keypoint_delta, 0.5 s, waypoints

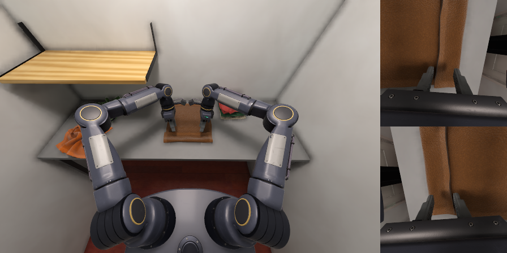R 68 597 457, -16 95 -29, 1 29 96, 40. L -97 597 460, 16 95 -29, -1 -29 -96, 40. Base. Head 0 52. Camera 1468, 0 79 61, 100 0 0

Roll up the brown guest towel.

R504489435488526567489488584 L495487436511528568512489583 B500500500 E501499
